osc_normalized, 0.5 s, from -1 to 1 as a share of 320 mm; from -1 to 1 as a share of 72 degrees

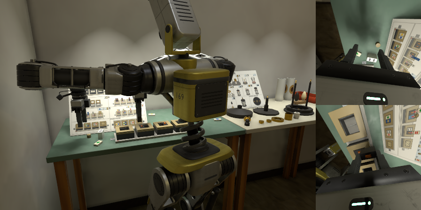R 332 74 116, 0 -1 -100, 96 -26 0, 44. L 379 351 101, 0 0 -100, 91 -42 0, 59. Base. Camera -609 461 429, 85 -45 -26, -48 -88 -2

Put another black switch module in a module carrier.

[-0.049, 0.221, -0.013, 0.005, 0.003, 0.029, 0.40, 0.000, 0.000, 0.000, 0.000, 0.000, 0.000, -0.07, 0.000, 0.000, 0.000]
